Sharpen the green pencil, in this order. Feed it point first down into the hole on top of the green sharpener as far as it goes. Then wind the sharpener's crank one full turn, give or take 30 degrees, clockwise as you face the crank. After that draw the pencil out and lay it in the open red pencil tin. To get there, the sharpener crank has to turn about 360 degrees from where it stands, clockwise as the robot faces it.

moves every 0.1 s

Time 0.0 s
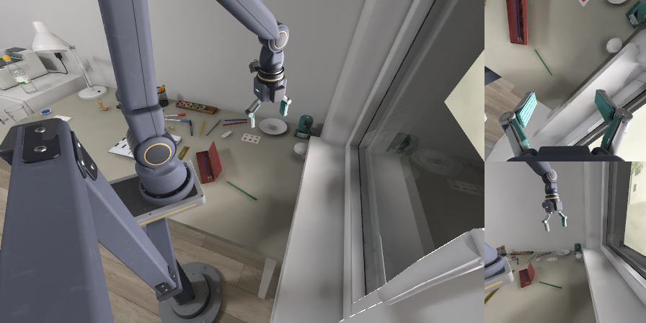C546 R520585379504599512590491543096e463490339

R500500500500500500460
R500504499501494498460
R499510497503484495460
R498515496506475492500
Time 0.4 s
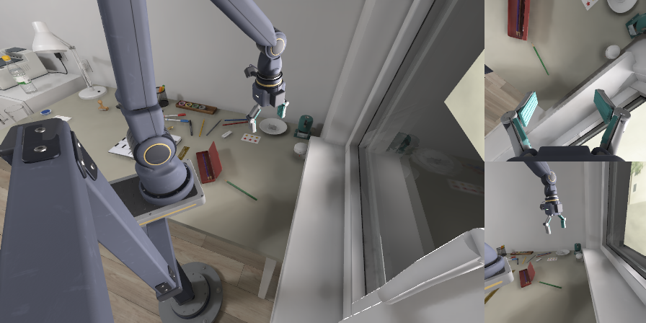C546 R519589379507598516581485557091e463490339

R499519496507468489460
R499521495507467488460
R499520496507469489460
R500518496506470490460
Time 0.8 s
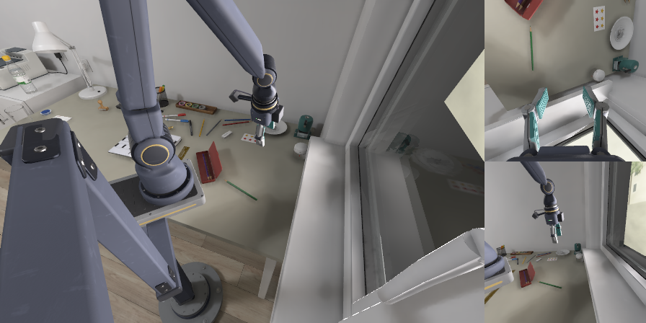C546 R519598377511594532541467585056e465490338

R500518496506469490463
R500519497506469489500e525505493
R500520497506468489500e532507485
R499521495507466488500e538511479
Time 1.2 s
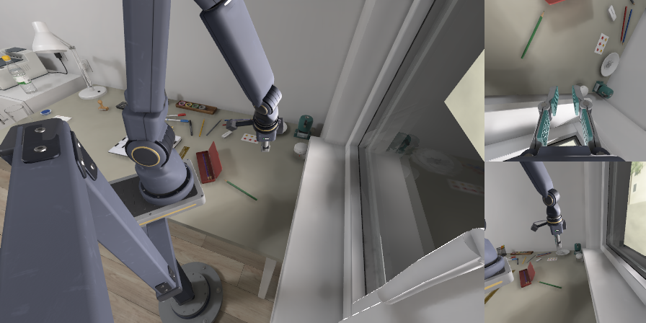C546 R519606376507589545492455589024e476492336

R497522495508463488500
R495523493508462487500
R493524492508461487500
R492524492508461487500
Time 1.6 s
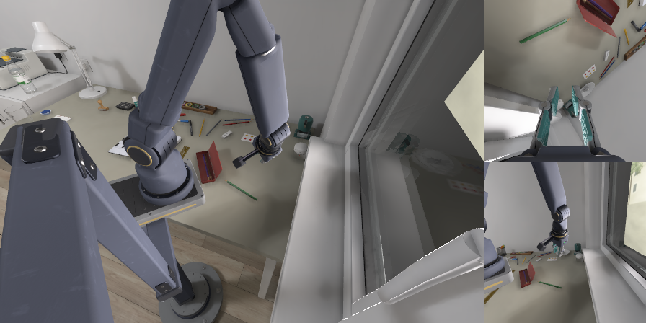C546 R516617373493582557437452561024e494500325

R493524492508462487500
R492524492508462487500
R492524493508462487500
R493525493508462487500
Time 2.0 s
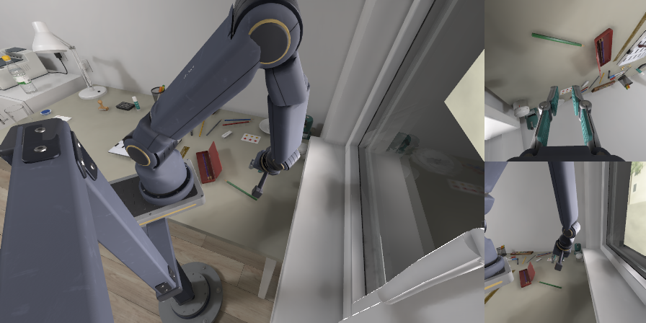C546 R513628369474577558407463508024e508513316

R493525494507462487500
R493525495507462487500
R493525495508463487500
R493525496508463487500
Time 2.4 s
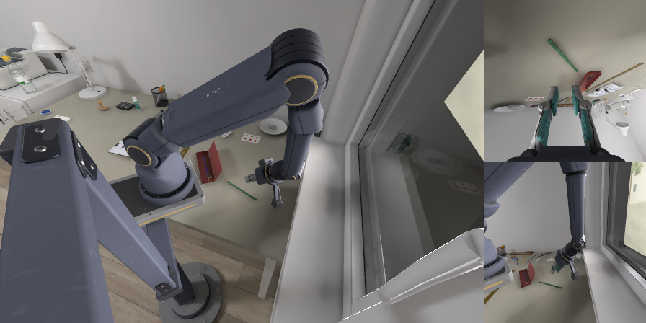C546 R510639367458577548415484450024e518525315

R494523498507465488500e515517515
R494518500505471490500
R495512501504479492500
R498506500502490496500
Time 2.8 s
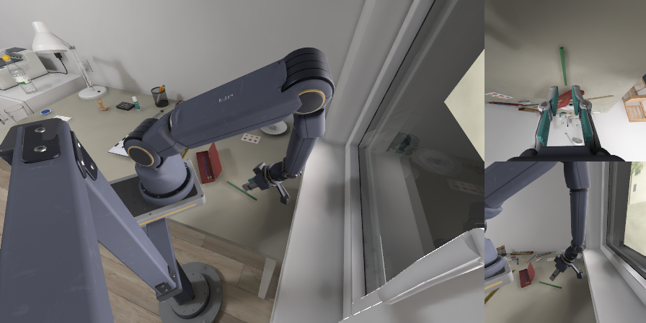C546 R508646367452580537439500420024e523532321

hold
hold
R492512507
R484523514
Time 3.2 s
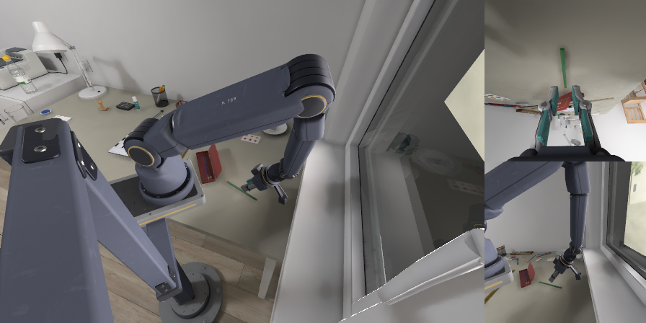C546 R505650369452580536440500420024e525534322

R485524513
R490520509
R494517505
R496513502
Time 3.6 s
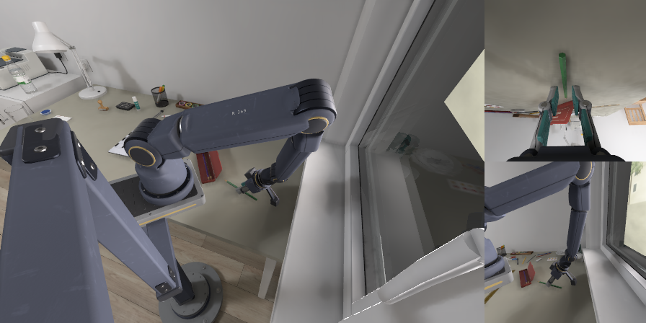C546 R501659373452580536440500420024e529544325

R499507501
hold
hold
R500501500500500500476
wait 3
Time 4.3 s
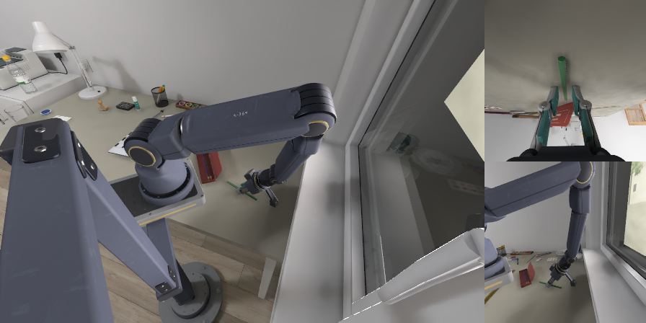C546 R501660373452579537440500420024e530545325

hold
hold
hold
hold
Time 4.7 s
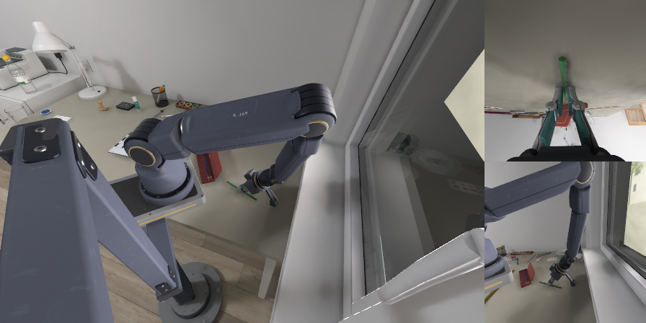C546 R501660373452579537440500420007e530545325

hold
hold
R502494502499500499500
R504482506499499497500
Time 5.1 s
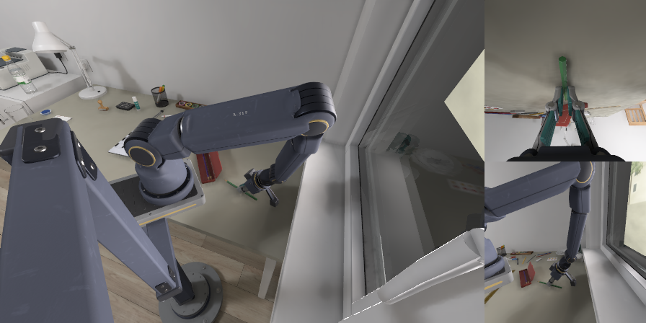C546 R501659373452580536440500420006e529544325

R506472514500496492500
R511467524500491485500
R515467531499488481500
R517469535499487479500
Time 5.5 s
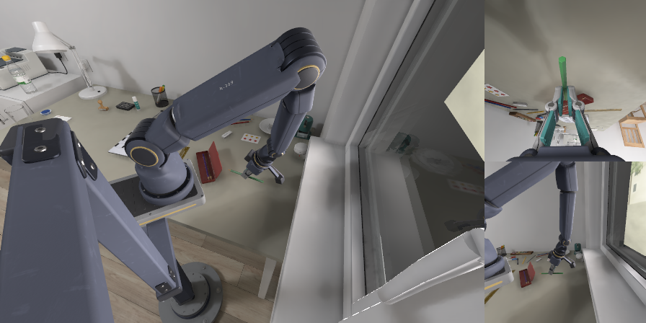C546 R506645383466589530451511414006e521526336

R518471537499487478500
R519473539499488478500
R520475539499488479500
R520476539499488479500
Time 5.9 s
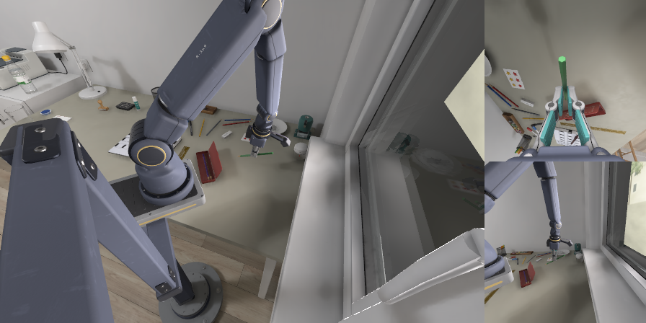C546 R514633399492597525474522406006e505512355

R521476540499488478500
R522477541499488478500
R522478541499488478500
R522478541500487477500
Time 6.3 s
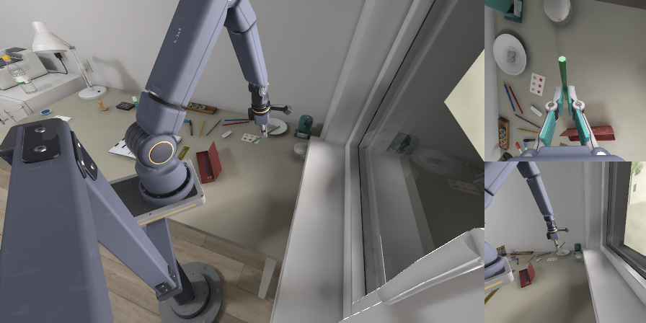C546 R524623418519595524500525403006e487507371

R524478541500487477500
R525480541499488478500
R525481541499488478500
R527482540499488477500
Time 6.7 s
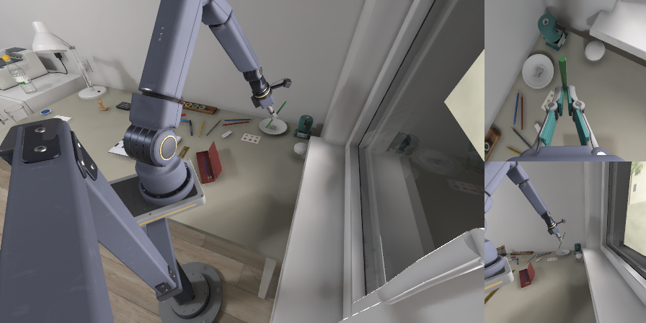C546 R534613436544585530527519406006e472510384

R529483539499488477500
R531484538499488477500
R530488533499489480500
R527493525499491483500
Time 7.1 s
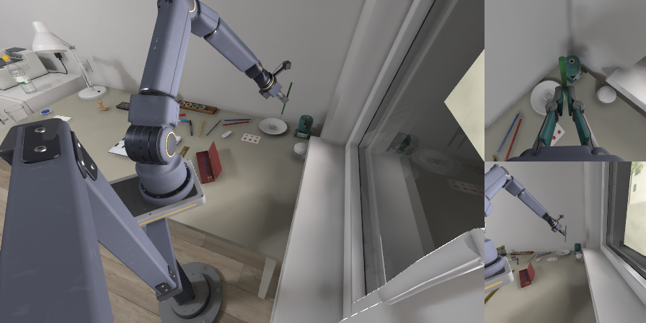C546 R547606453563568539548506412006e463522397

R520497515500494488500
R510500505500497494500
hold
hold
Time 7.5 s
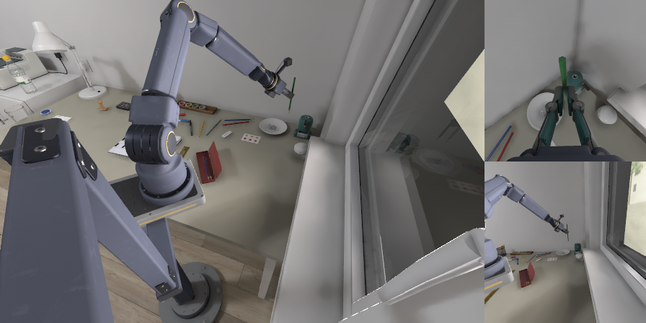C546 R552605458567560543553500415006e461528402

hold
hold
hold
R501501499
R501501499
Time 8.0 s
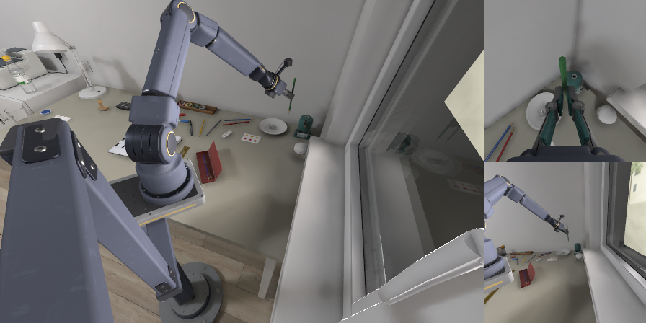C546 R552605457568560542553500415006e461528402

hold
hold
R518501504
R535502508
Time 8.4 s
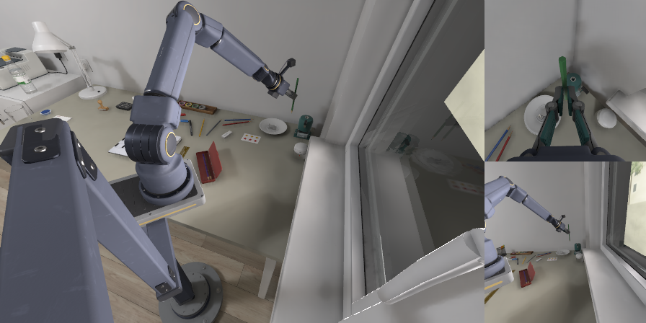C546 R557606458568560542553500415006e464529402

R541502509
R540502510
R535506508
R529510506
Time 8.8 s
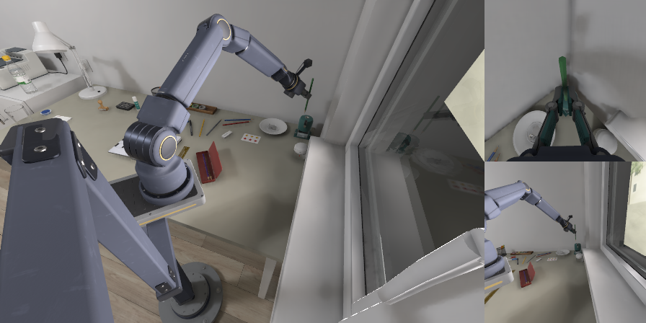C546 R574608462568561542553500415006e483534399

R518514504
R507518501
R502519500
R500516501
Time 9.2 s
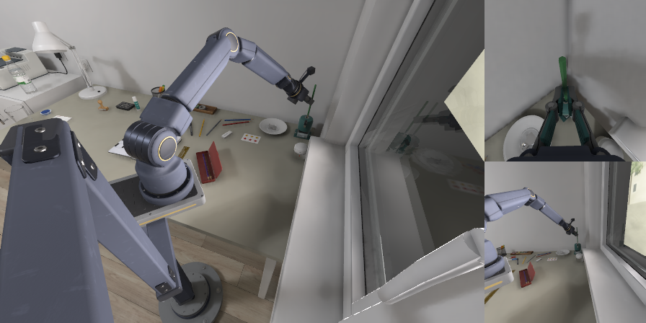C546 R577616463567560542553500415006e488542400

R500509500
R500503499
hold
hold
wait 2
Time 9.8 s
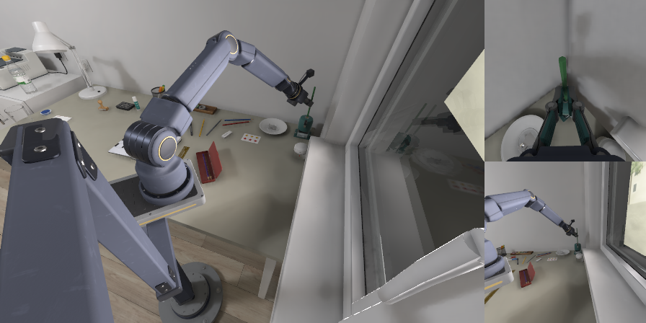C546 R577617463568560542553500415006e487544401

R500500501
R499499501
hold
hold
hold
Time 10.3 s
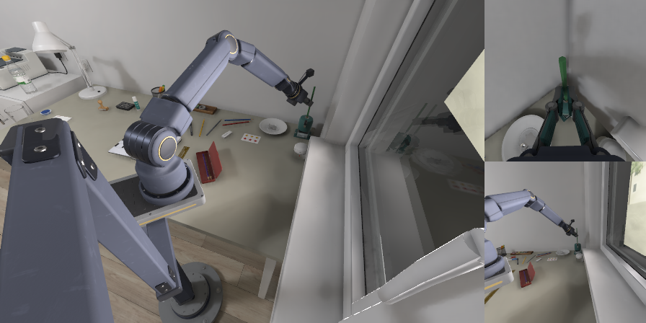C546 R577617463568560542553500415006e487543401

R501503501
R501506502
R500509501
R500512500
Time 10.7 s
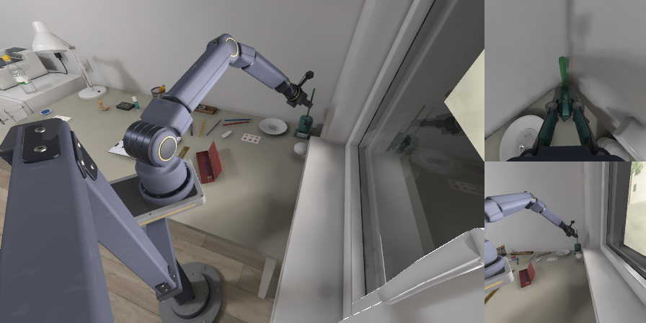C546 R577620464568560542553500415006e488546402

R500513500
R500512500
R500508500
hold
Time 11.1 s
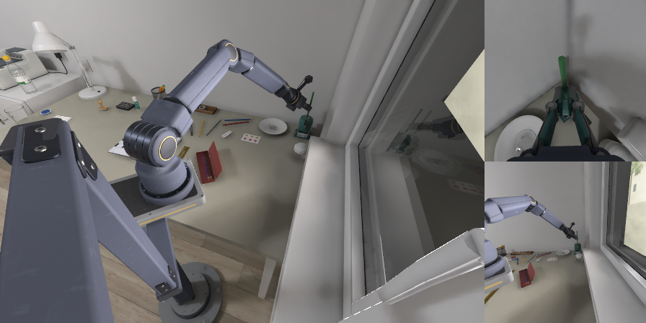C546 R577624464568560543553500415006e487549404

hold
R499503499500500501521
hold
R500503499
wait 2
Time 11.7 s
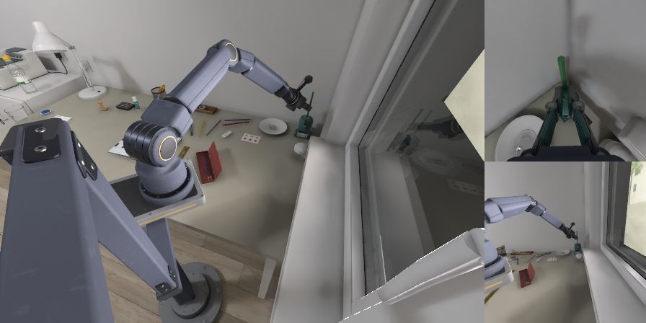C546 R577624464567560543553501415008e487549404

hold
hold
hold
R499500499499500499500
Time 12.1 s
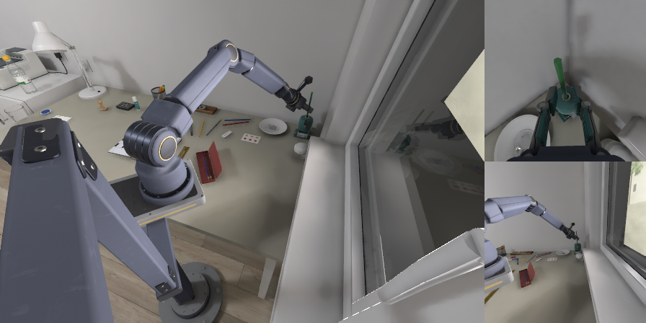C546 R577625464567560543553500415028e487550403

R492499495494496497500
R485499491489492496500
R483499490487491495500
R484499489487491494500
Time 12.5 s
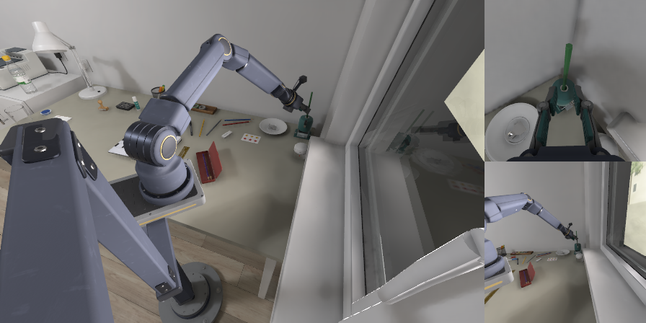C546 R572624460567562541561486422028e482546405

R487501489487491495500
R491503490487491495500
R495505490487491495500
R498507490487490495500
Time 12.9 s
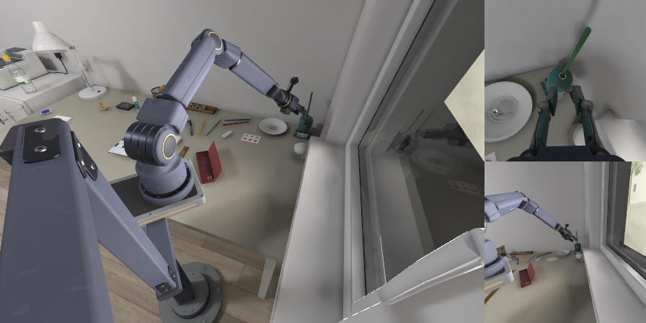C546 R567625456567564538569466436028e477544406

R501508490487490495500
R503509491487491495500
R505508491487491495500
R505509491487491494500
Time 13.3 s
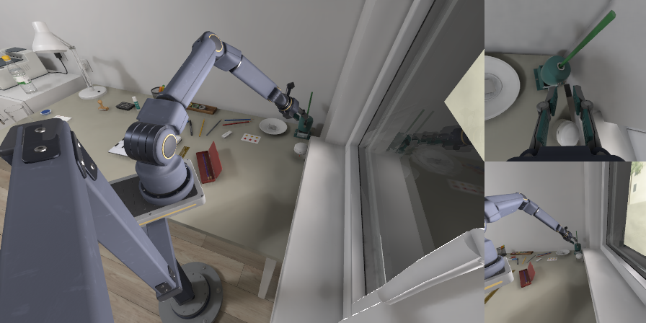C546 R568629451566566535574449456028e477546406

R507512492487491495500
R510514495489492496500
R513513500494496497500
R512513504498499499500
